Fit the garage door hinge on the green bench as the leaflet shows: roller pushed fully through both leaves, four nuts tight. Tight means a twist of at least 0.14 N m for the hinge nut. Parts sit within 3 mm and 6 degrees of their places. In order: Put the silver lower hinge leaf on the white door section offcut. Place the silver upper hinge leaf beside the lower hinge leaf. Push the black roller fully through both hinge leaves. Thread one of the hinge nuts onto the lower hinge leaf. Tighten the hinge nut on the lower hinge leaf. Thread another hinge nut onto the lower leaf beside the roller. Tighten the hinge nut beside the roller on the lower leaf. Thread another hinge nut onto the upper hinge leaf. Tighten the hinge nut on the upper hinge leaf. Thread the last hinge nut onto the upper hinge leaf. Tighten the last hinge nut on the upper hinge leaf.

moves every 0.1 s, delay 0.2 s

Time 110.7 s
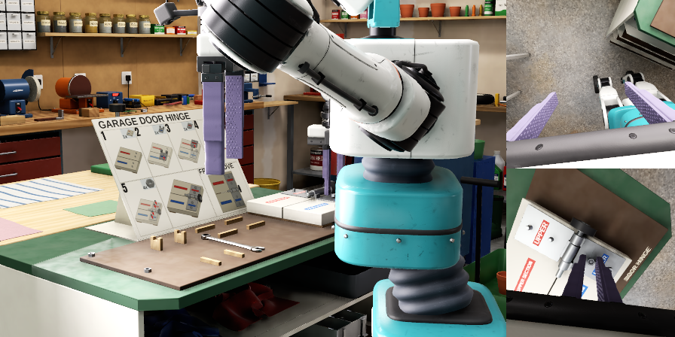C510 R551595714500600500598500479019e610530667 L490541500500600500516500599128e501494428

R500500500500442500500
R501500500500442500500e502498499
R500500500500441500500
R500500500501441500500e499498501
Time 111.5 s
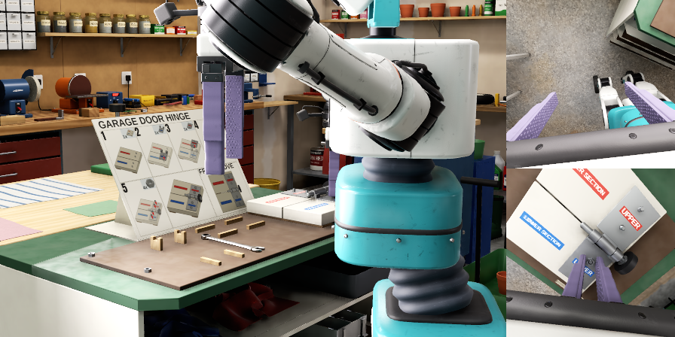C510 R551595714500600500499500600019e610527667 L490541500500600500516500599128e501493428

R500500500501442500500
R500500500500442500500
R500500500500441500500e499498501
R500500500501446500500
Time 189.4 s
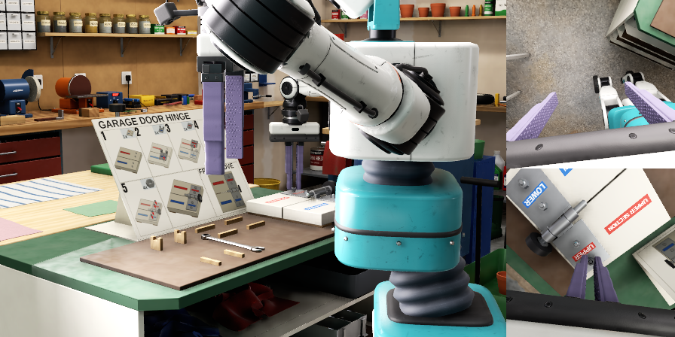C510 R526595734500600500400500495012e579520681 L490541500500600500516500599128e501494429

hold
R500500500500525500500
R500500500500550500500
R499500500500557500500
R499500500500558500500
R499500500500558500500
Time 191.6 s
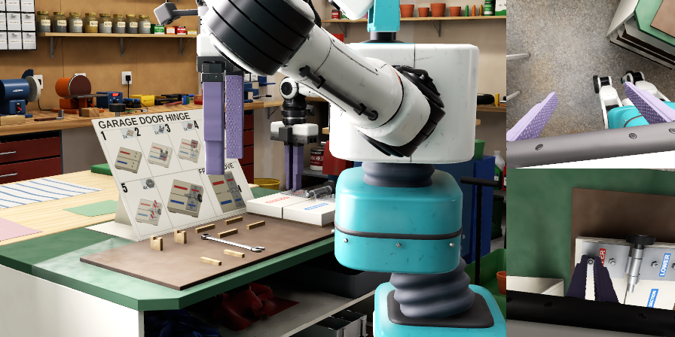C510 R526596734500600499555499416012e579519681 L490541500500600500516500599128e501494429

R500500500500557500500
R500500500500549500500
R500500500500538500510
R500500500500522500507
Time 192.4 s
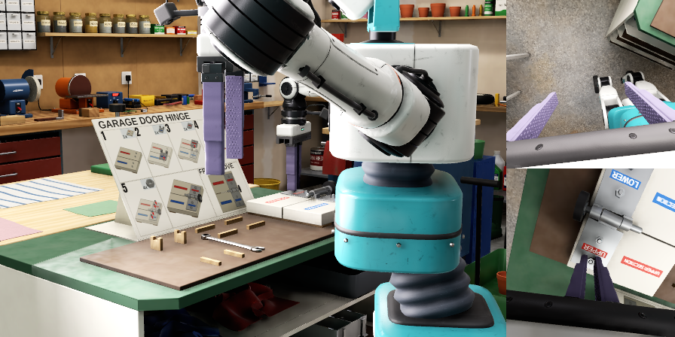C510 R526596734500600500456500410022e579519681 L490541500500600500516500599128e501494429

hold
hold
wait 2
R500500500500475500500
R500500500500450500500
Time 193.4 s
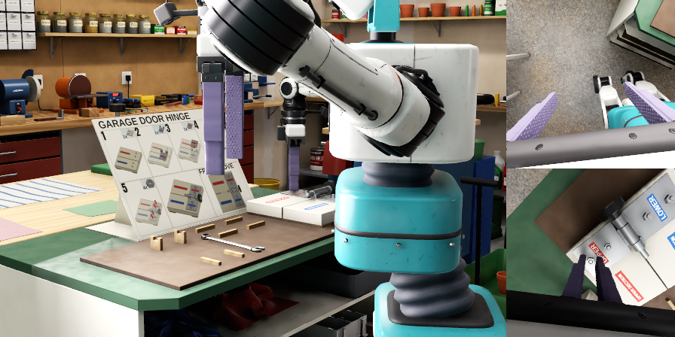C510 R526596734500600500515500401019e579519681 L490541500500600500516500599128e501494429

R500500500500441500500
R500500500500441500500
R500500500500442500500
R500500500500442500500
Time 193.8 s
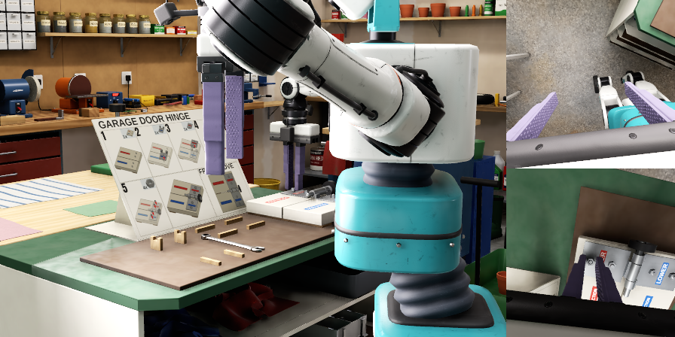C510 R526596734500600500586500450019e580518681 L490541500500600500516500599128e501494429

R500500500500442500500
R500500500500441500500
R500500500500441500500
R500501500501442500500
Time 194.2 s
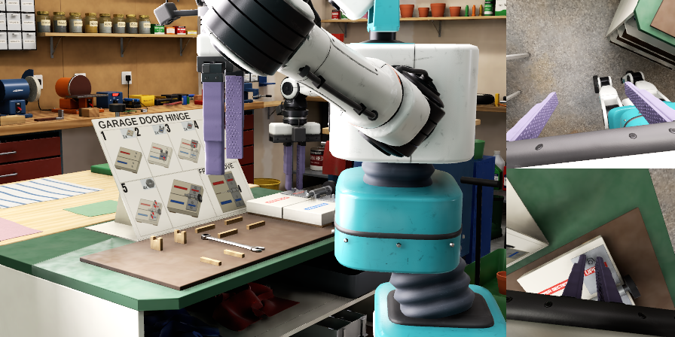C510 R527596734499600500589501546019e580518681 L490541500500600500516500599128e501494429

R500501500501442500500
R500500500500442499500
R499499500500441499500e499503501
R500500500500441500500
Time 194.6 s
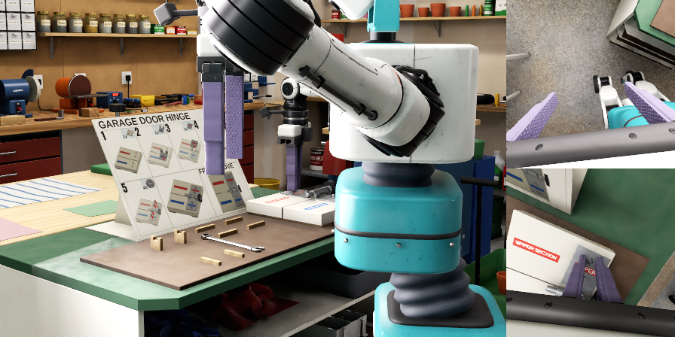C510 R527596734499600500530500595019e580518681 L490541500500600500516500599128e501494429

R500500500500442500500
R500500500501442500500
R500500500501441500500
R501500500500443500500
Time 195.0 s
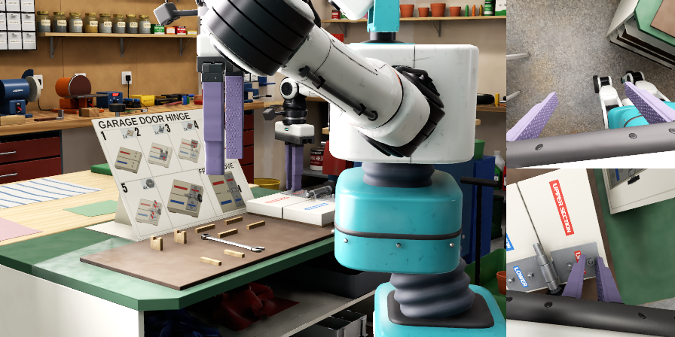C510 R526596734500600500444500583019e579519681 L490541500500600500516500599128e501494429

R500500500500450500500
R499500500500460500481
R500500500500477500500
hold
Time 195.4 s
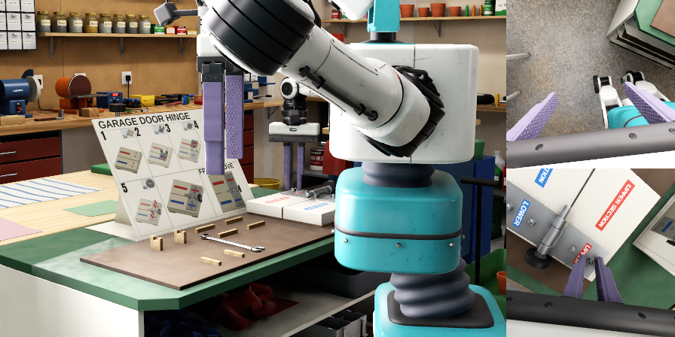C510 R526596734500600500401500513019e579518681 L490541500500600500516500599128e501494429

R500500500500499500500
hold
hold
R500500500500525500500
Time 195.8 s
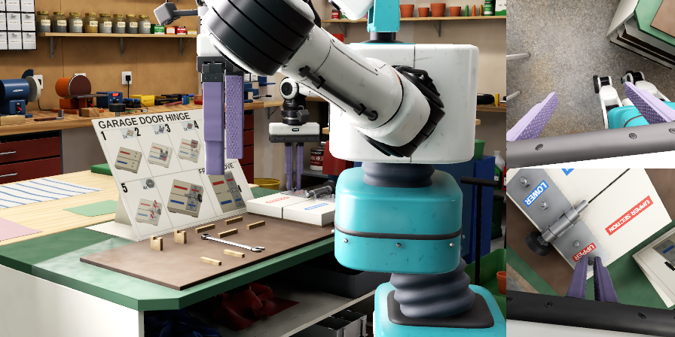C510 R526596734500600500400500492012e579518681 L490541500500600500516500599128e501494429

R500500500500550500500
R500500500500558500500
R500500500500558500500e501503500
R500500500500558500500
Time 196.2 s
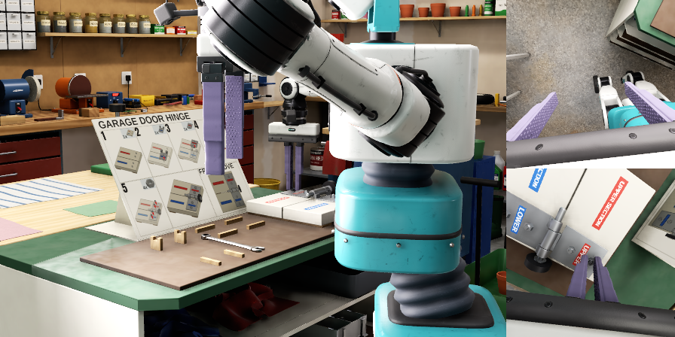C510 R526596734500600500408500540012e579518681 L490541500500600500516500599128e501494429

R500500500500559500500
R500500500500559501500
R500500500500558501500
R500500500500558500500
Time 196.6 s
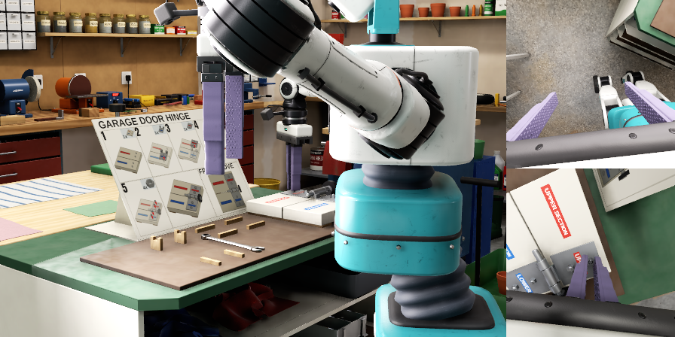C510 R526596734500600500474500597012e579519681 L490541500500600500516500599128e501495429

R500500500499559500500
R500500500499559500500
R500500500500558500500
R500500500500558500500
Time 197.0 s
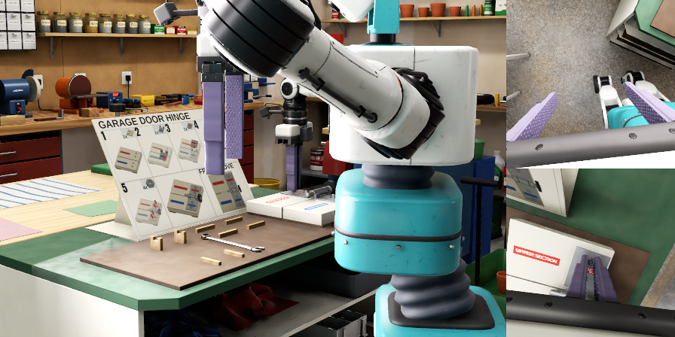C510 R526596734500600500568500573012e579519681 L490541500500600500516500599128e501495429

R500500500500558500500
R500500500500559500500
R500500500500559501500
R500500500500558501500
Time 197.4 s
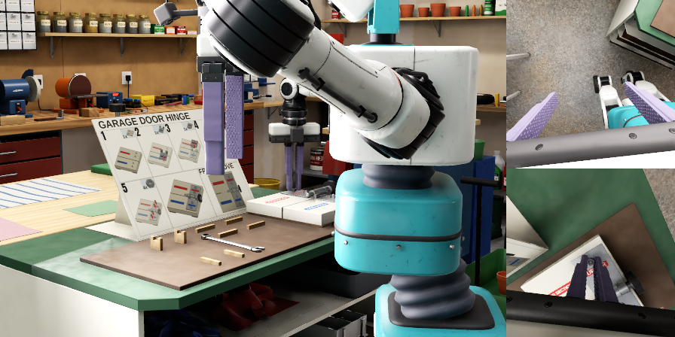C510 R526596734500600500600500504012e579518681 L490541500500600500516500599128e501495429

R500500500500558500500
R500500500500559500500e501503501
R500500500500559500500
R500500500500558501500
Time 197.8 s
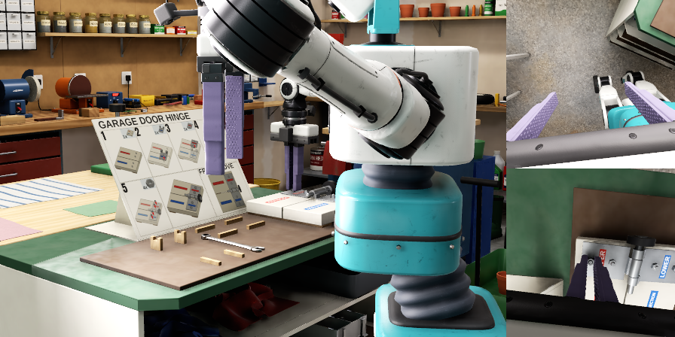C510 R526596734500600500565500424012e579518681 L490541500500600500516500599128e501495429

R500500500500557501500
R500500500500550500500
R500500500500540500510
R500500500500523500507
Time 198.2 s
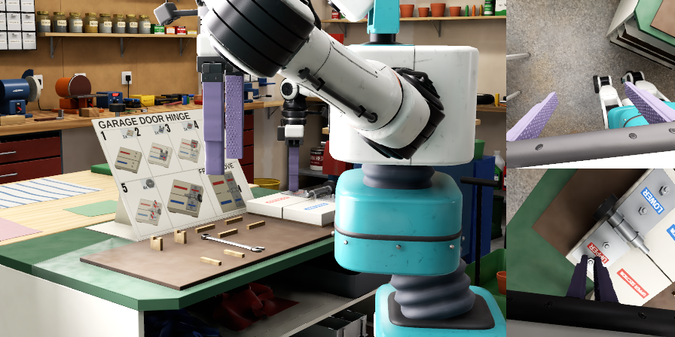C510 R526596734500600500484500401012e580518681 L490541500500600500516500599128e501495429

R500500500500508500500
hold
hold
hold
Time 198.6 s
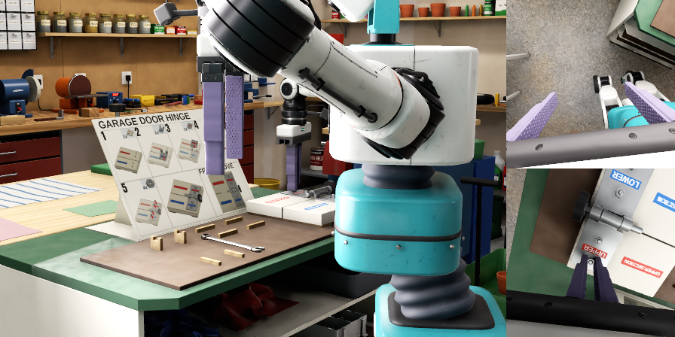C510 R526596734500600500456500410019e579518681 L490541500500600500516500599128e501495429

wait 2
R500500500500475500500
R500501500500450500500
R500501500500442500500
R500500500500442500500
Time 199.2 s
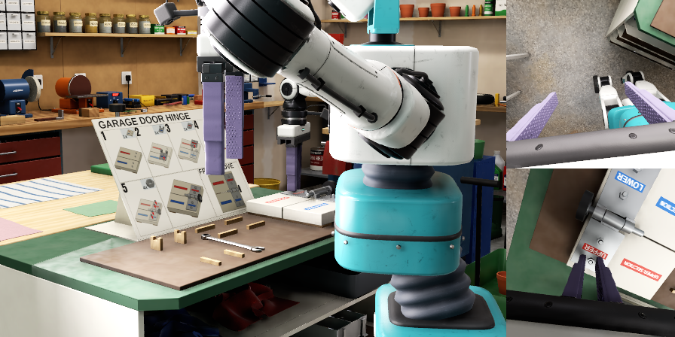C510 R526596734500600500471500404019e579518681 L490541500500600500516500599128e501495429

R500500500500442500500
R500500500500441500500
R500500500500441500500
R500500500500442500500
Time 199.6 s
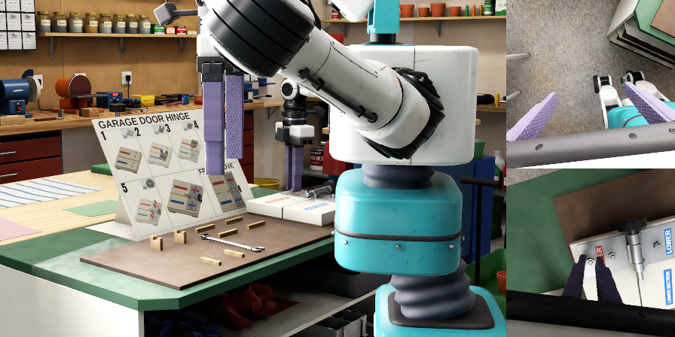C510 R526596734500600500565500424019e580518681 L490541500500600500516500599128e501495429

R500500500500442500500
R500500500500442500500
R500500500500441500500
R500500500501441500500
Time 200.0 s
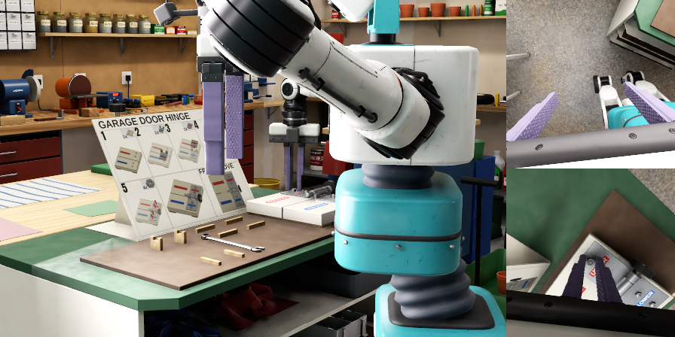C510 R527596734499600500600501492019e580518681 L490541500500600500516500599128e501495429

R500500500501442500500
R500500500500442499500
R499500500500442499500
R500500500500442500500
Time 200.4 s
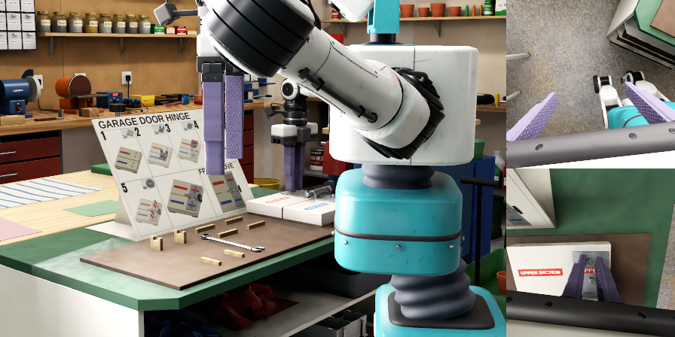C510 R527596734499600500569500573019e580518681 L490541500500600500516500599128e501495429

R501500500500441500500
R500500501501441500500
R499500500501442500500
R500500500500442500500e502502500
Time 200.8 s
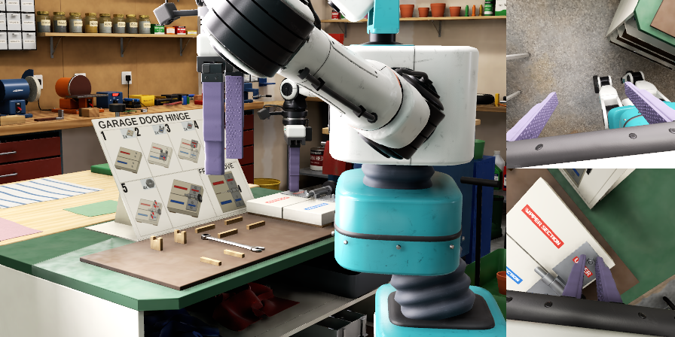C510 R527596734500600499486501599019e579518681 L490541500500600500516500599128e501495429

R501500500500441500500
R500500500500443500500
R500500500500450500500
R500500500500460500481
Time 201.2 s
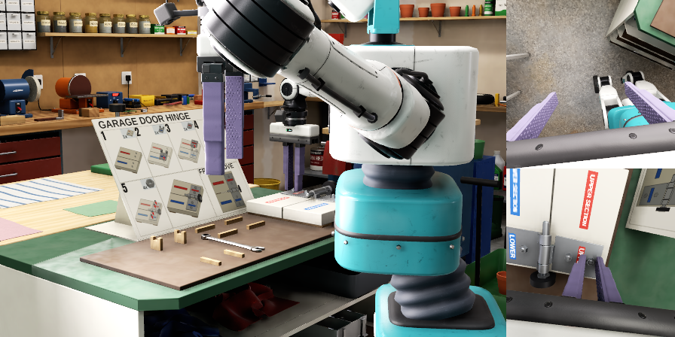C510 R526596734500600500409500541019e579519681 L490541500500600500516500599128e501495429

R500500500500477500500
R500500500500492500500
hold
hold
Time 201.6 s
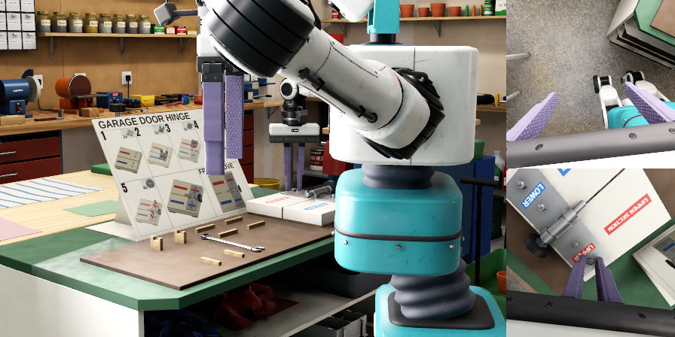C510 R526596734500600500400500494019e579519681 L490541500500600500516500599128e501495429

hold
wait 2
R500500500500525500500
R500500500500550500500
R500500500500558500500
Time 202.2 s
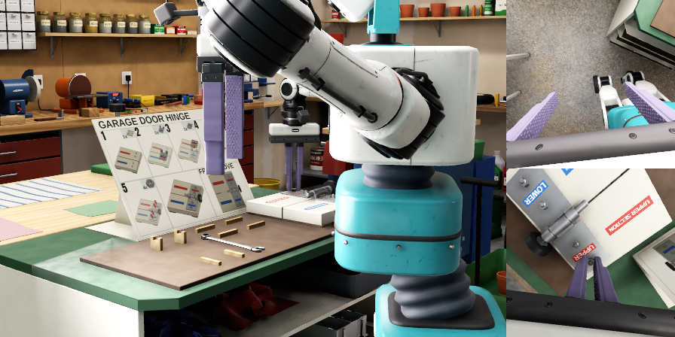C510 R526596734500600500400500498012e579518681 L490541500500600500516500599128e501495429

R500500500500558500500
R500500500500558500500
R500500500500559500500
R500500500500559500500
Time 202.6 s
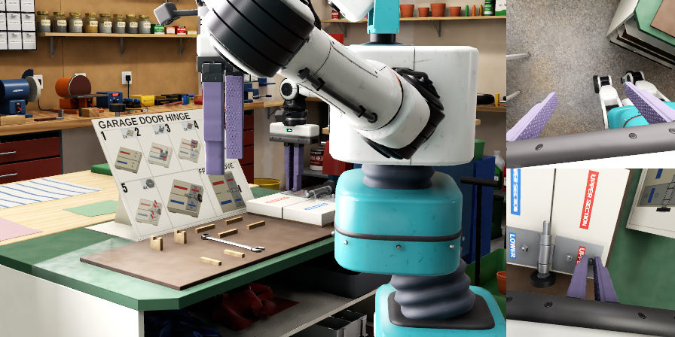C510 R526596734500600500435500576012e579518681 L490541500500600500516500599128e501495429

R500500500500558500500
R500500500500558500500
R500500500500558500500e501503501
R500500500500559500500
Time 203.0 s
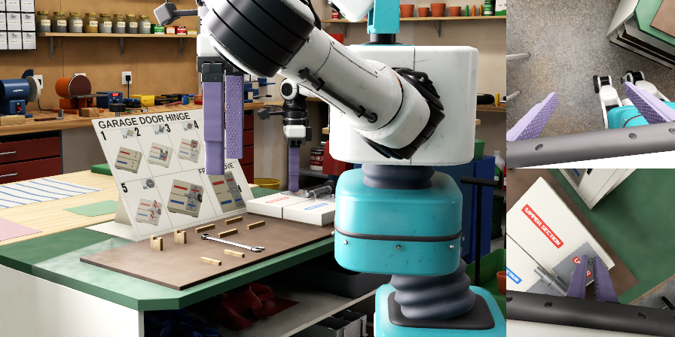C510 R526596734500600500508500600012e579518681 L490541500500600500516500599128e501495429

R500500500500559500500
R500500500500558500500
R500500500500558501500
R500500500500559501500
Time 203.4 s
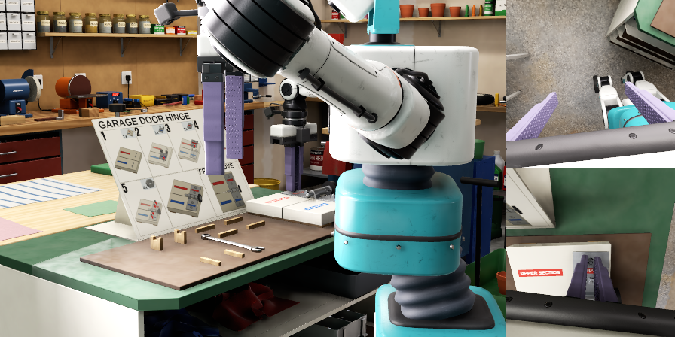C510 R526596734500600500589500547012e579518681 L490541500500600500516500599128e501495429

R500500500499559501500
R500500500499558500500
R500500500500558500500
R500500500500558500500
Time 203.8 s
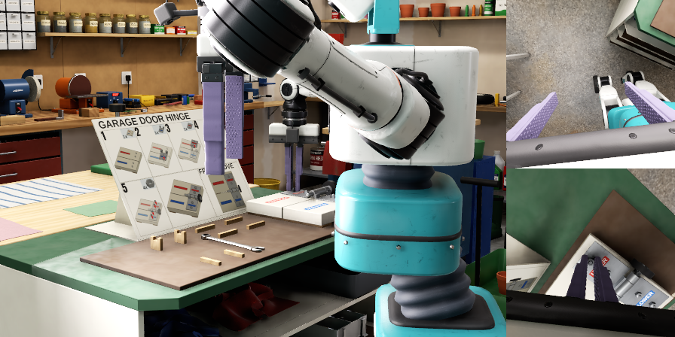C510 R526596734500600500595500470012e579518681 L490541500500600500516500599128e501495429

R500500500500559500500
R500500500500559500500
R500500500500557500500
R500500500500550500500
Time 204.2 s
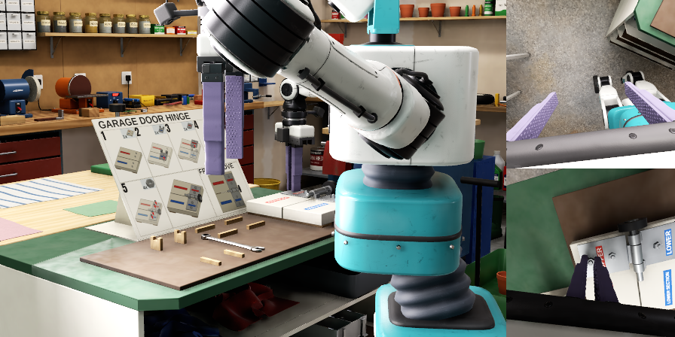C510 R526596734500600500536500407012e579518681 L490541500500600500516500599128e501495429

R500500500500541500510
R500500500500524500507
hold
hold
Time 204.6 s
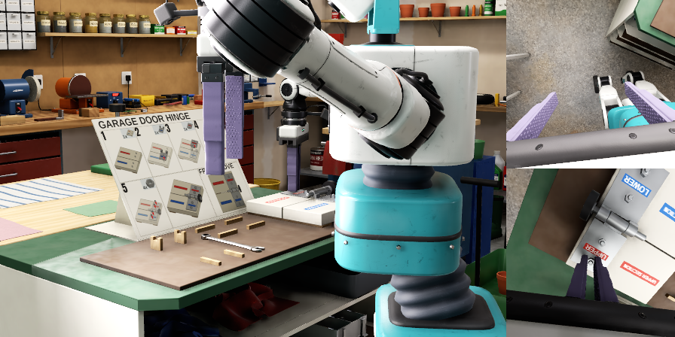C510 R526596734500600500462500408012e579518681 L490541500500600500516500599128e501495429

hold
hold
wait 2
R500500500500475500500
R500500500500450500500
